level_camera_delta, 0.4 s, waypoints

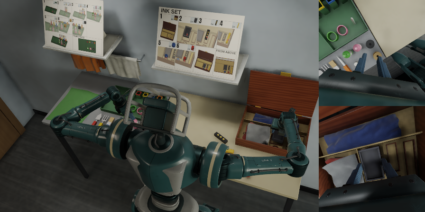R 432 1455 1003, 1 96 28, 91 11 -39, 56. L -354 1331 1114, 25 97 4, 37 -5 -93, 31. Base. Camera 1512, -11 75 65, 99 15 0

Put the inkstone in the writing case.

R501504500500500501490 L500500500 B500500500
